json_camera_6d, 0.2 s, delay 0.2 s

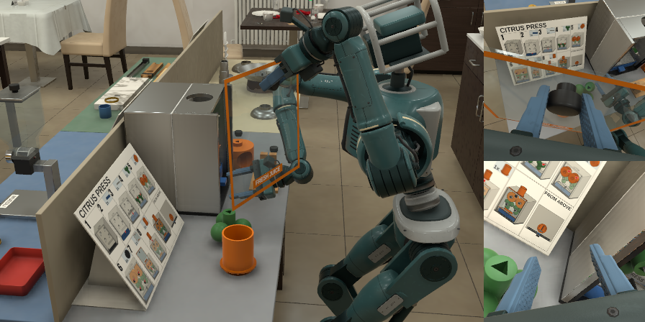R -28 72 1717, -96 20 20, -12 -92 37, 58. L 63 -167 1234, -60 43 68, 59 -33 74, 35. Base. Camera 1685, -1 -91 -41
{"right": {"position": [-0.028, 0.072, 1.717], "rotation": [-0.258, -0.330, -0.908, -0.116, -0.922, 0.369], "gripper": 0.058}, "left": {"position": [0.063, -0.167, 1.234], "rotation": [-0.540, -0.840, 0.054, 0.591, -0.332, 0.735], "gripper": 0.035}, "base": [0.000, 0.000, 0.000]}

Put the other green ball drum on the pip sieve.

{"right": {"position": [-0.019, 0.074, 1.709], "rotation": [-0.346, -0.216, -0.913, -0.261, -0.912, 0.315], "gripper": 0.058}, "left": {"position": [0.064, -0.168, 1.233], "rotation": [-0.537, -0.842, 0.051, 0.591, -0.332, 0.735], "gripper": 0.000}, "base": [0.000, 0.000, 0.000]}
